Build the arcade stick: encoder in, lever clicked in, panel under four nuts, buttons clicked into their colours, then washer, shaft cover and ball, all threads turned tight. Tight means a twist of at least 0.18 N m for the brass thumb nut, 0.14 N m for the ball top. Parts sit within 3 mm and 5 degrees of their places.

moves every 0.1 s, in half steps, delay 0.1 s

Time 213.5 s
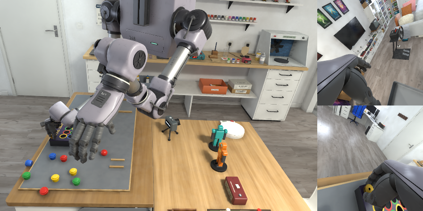C529 R372694498500600499437501578017t515530624i522562625m505563625r488543555l472540551e445626534 L465591362500600500559500581096t515512623i526395624m505394625r484394622l460398603e500601432

R502498501501588498500i499490497
R502498501503544499500
Rt502517495
R502498501500502500500
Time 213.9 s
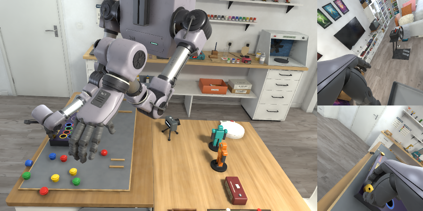C529 R372694498500600500492500600017t515531624i522562625m505563625r488543555l472540551e433622523 L465591362500600500559500581096t515512623i526395624m505394625r484394622l460398603e500601432

Rt501516495i499491497
R502500501t501515495m500493497
Rt500508498i500495499m500496499
Rt500501500i500499500m500499500
R502500501500476500500t500499500i500501500m500501500
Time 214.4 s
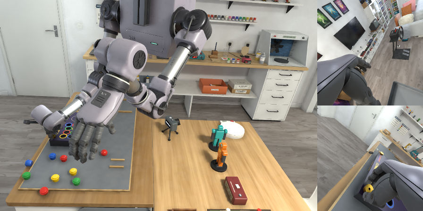C529 R372694498500600500493500600018t515530624i522563626m505563625r488543555l472540551e433622523 L465591362500600500559500581096t515512623i526395624m505394625r484394622l460398603e500601432

R502500501498434499500
R503500499498404499500i500501500m500501500
R502500501500392500500t500499500m500501500
R500500500499390502500t500496500i500503500m500505500
